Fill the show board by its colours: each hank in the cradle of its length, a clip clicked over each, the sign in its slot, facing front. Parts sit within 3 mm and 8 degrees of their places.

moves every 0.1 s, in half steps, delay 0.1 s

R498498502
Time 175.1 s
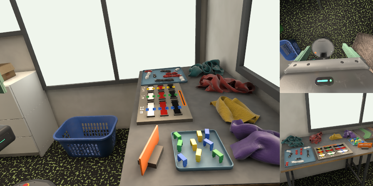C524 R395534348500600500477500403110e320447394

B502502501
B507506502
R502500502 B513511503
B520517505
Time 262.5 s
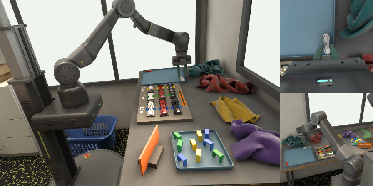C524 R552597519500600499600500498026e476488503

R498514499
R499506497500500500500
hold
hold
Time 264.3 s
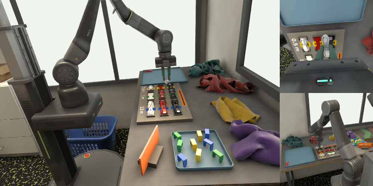C524 R523588489501600500600499496018e458465487

R427500426499502502500
R432504430
R439506439
R448508449
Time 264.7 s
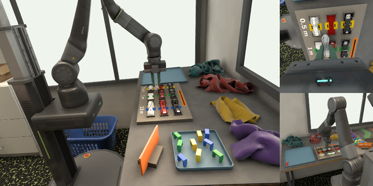C524 R507589473500600500600500495018e450459479

R463508463
R475508474
R486504486
R492502493
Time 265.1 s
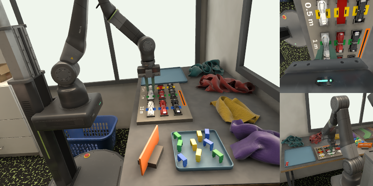C524 R500590465500600500600500495018e447457475

hold
hold
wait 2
R499498502
hold
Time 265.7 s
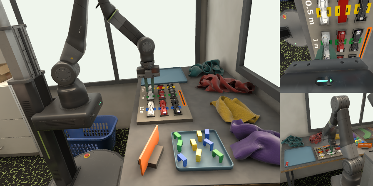C524 R500591465500600500600500495018e447457474

R499500502
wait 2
R498498499
hold
R498504499
R498512499
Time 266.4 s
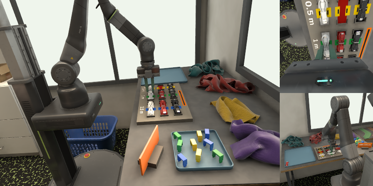C524 R500591465500600500600500495018e447457474

R497516501
R497514501
R498512499
R498510499
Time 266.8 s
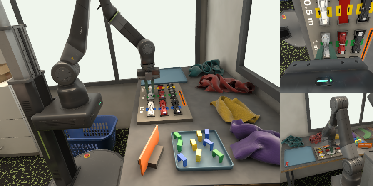C524 R500594465500600500600500495018e449458475

R498508499
R498508499500502500512
R498506499
hold
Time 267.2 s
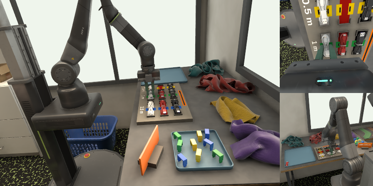C524 R500596465500600500600500495018e451459475

hold
R500500500
hold
hold
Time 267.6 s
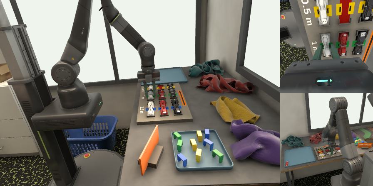C524 R500597465500600500600500494030e452460475

hold
hold
R497484501
R496470505500498500500
R497460520500488500500
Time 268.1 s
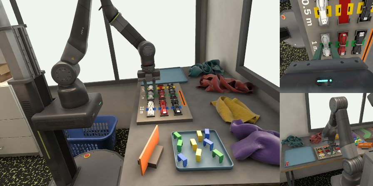C524 R500596465500600500600500494030e451459475

R499458542500480500500
R499468572500472500500
R499482596500466500500
R499494606500464500500
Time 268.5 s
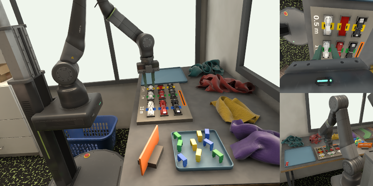C524 R500587478500600500599500512030e444455479

R499498608500462500500
R500500611501462498500
R500500611503464499500
R500498609502464501500
